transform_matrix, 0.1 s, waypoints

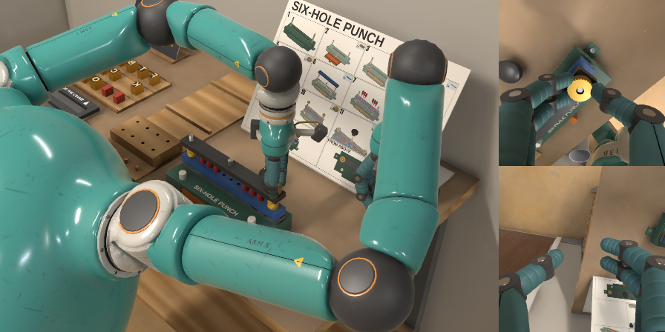R 381 -413 213, 0 0 -100, -25 97 0, 40, tips 0 -29 146, 12 28 146, -12 28 146. L 374 -185 114, 0 0 -100, -78 -62 0, 16, tips 0 17 145, 12 -16 146, -12 -16 146. Base. Camera -308 -796 909, 55 54 -64, 71 -71 1
right matrix: -0.968 -0.252 0.001 0.381 -0.252 0.968 0.001 -0.413 -0.001 0.000 -1.000 0.213; gripper: 0.040; thumb: 0.000 -0.029 0.146; index: 0.012 0.028 0.146; middle: -0.012 0.028 0.146
left matrix: 0.625 -0.781 0.002 0.374 -0.781 -0.625 0.001 -0.185 0.001 -0.002 -1.000 0.114; gripper: 0.016; thumb: 0.000 0.017 0.145; index: 0.012 -0.016 0.146; middle: -0.012 -0.016 0.146
base: 0.000 0.000 0.000

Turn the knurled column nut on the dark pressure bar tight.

right matrix: -0.970 -0.242 0.002 0.382 -0.242 0.970 0.001 -0.413 -0.002 0.000 -1.000 0.214; index: 0.012 0.028 0.147; middle: -0.012 0.028 0.147
left matrix: -0.051 -0.999 0.003 0.374 -0.999 0.051 -0.002 -0.183 0.002 -0.003 -1.000 0.114; gripper: 0.002; thumb: 0.000 0.003 0.139; index: 0.012 -0.004 0.143; middle: -0.012 -0.007 0.143
base: -0.001 0.000 0.000
